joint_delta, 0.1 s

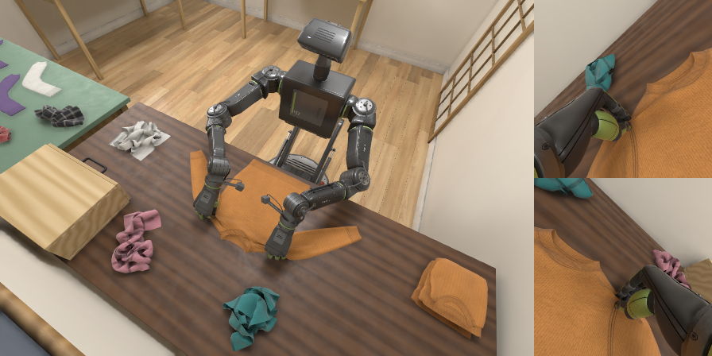R joints 81 20 -73 61 -128 69 -139, 687 -127 19, 0 0 -100, 100 0 0, 0, tips 15 36 125, 21 50 126, 4 49 125, -13 47 121, -27 49 110. L joints 74 19 -57 61 42 -74 34, 690 143 19, 0 0 -100, -100 1 0, 0, tips 16 -38 124, 22 -51 126, 6 -50 126, -12 -47 122, -28 -49 110. Torso joints 244. Base. Camera 955 217 886, -51 -23 -83, -48 88 5

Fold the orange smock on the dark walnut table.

R514500503501508514496500t507544474i497476487m501490494r500500500l500500500 L515498505500503482499500t505458475i496525487m498512493r500499500l500500500 B500500500
